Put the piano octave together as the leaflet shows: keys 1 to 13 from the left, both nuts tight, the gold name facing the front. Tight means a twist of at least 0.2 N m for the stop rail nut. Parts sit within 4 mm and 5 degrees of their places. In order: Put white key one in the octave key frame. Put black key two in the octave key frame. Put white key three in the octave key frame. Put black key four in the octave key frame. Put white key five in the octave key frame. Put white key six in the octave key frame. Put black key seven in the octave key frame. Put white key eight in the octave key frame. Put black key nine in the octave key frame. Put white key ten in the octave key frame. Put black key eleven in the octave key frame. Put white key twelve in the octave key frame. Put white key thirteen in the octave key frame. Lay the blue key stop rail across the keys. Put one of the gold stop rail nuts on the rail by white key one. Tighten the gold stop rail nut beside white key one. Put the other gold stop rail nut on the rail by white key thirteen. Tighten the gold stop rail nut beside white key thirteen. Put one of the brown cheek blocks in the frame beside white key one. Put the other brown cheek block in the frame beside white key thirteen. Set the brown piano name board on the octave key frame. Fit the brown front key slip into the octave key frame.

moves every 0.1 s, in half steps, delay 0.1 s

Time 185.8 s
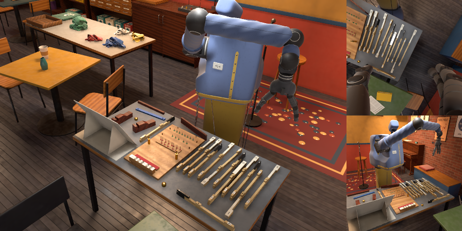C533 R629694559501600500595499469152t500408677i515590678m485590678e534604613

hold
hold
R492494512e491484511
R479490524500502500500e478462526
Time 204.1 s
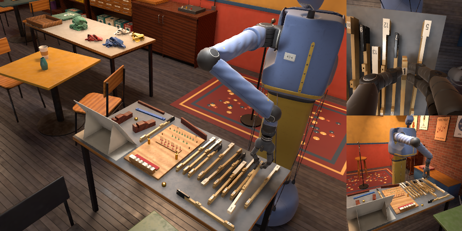C533 R633798585500600500581500441006t500485675i515514677m485514678e551652620

R411488508499446502500e433502574
R401488510499440502500e439490574
R396488510500434500500e446472572
R391484506500432500500e450458570
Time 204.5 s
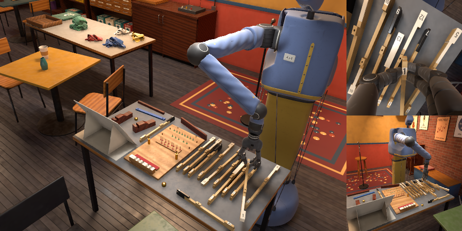C533 R616797586500600499596500471006t500485675i515514677m485514678e538650635

R387486508500430500500e453464573
R384486508497430500500e456466575
R387488511497430500500e462470571
R386482507497430500500e469464563
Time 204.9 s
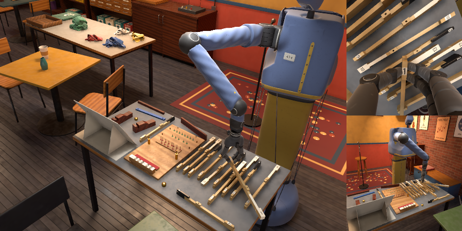C533 R588795589501600499596499529006t500485675i515514677m485514678e528641650

R387486508500430500500e477470551
R386486510500430500500e482474545
R386486510500430500500e485476542
R386484510500430500500e488474538
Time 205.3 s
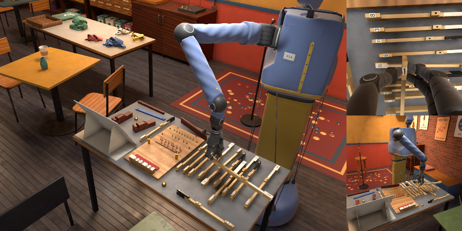C533 R562792591502600500567499574006t500485675i515514677m485514678e522633663

R387484511500430500500e493478526
R387484508500430500500e496478520
R387486508500430500500e494490519
R387486508500428500500e489506525
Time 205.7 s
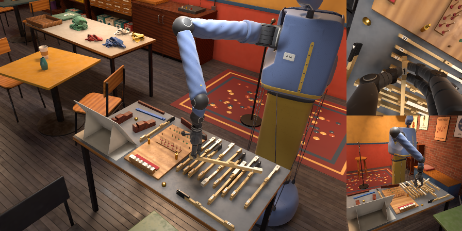C533 R536789593502600502519498598006t500485675i515514677m485515678e520627670

R389484509500430500500e489514522
R387484508500430500500e491518513
R386486510502430501500e492522509
R396486507502434501500e491536508
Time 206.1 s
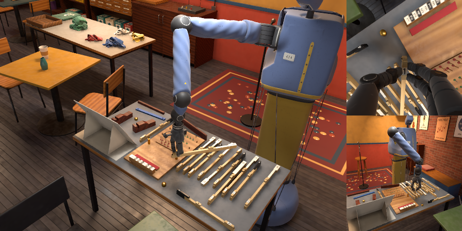C533 R510787595502600503465498594006t500485675i515514677m485515678e518628675

R407492507502440501500e489546509
R431514506500456500500e489560506
R456536505499472502500e491572498
R480542504500486503500e495568493
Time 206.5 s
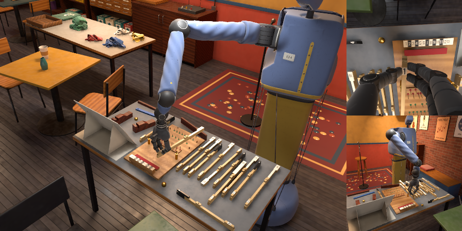C533 R489787596501600504428498570006t500485675i515514677m485515678e516636679

R497536500e498562493
R506518500e500540494
R504502501e502518491
R504494501500498500500e502512491
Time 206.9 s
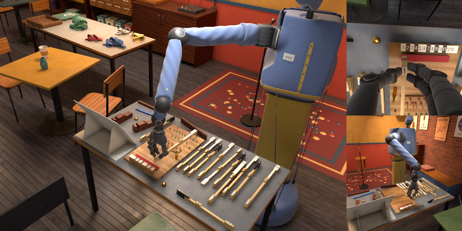C533 R486795597499600505424497565006t500485675i515514677m485514678e514646680

Re502512491
Rt500520490i500483493m500481491
hold
hold
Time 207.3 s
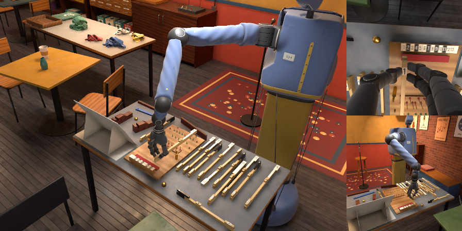C533 R486795597499600504424497564006t500485675i515514677m485514678e514646680

hold
hold
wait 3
R504494501
hold
